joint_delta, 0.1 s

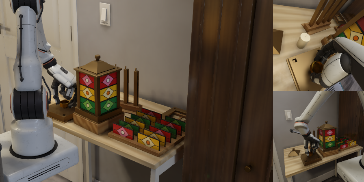R joints -51 16 118 -53 65 105, 427 301 59, -9 12 -99, 65 -75 -15, 40, tips 22 36 176, 34 96 178, 8 97 178, -14 60 80, -31 59 73. Torso joints 477. Base. Camera -649 -1172 850, 68 63 -38, 69 -73 1

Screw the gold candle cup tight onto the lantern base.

R512557415553643609485t501530491i498485496m500484495r500500500l501500500 B500500500
